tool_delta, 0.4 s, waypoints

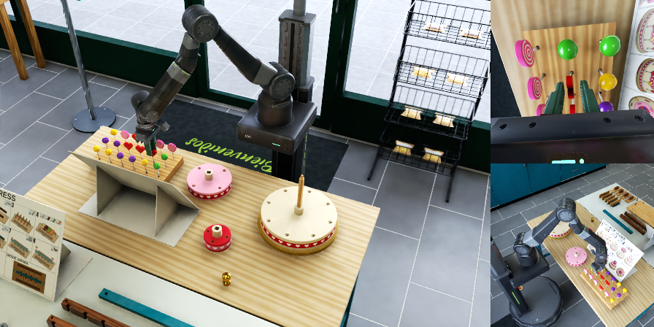R -381 1238 1520, 0 100 0, -39 0 -92, 25. Base. Camera 1346, -1 65 76, 100 1 0

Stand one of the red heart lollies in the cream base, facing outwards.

R500500512500500500500 B500500500
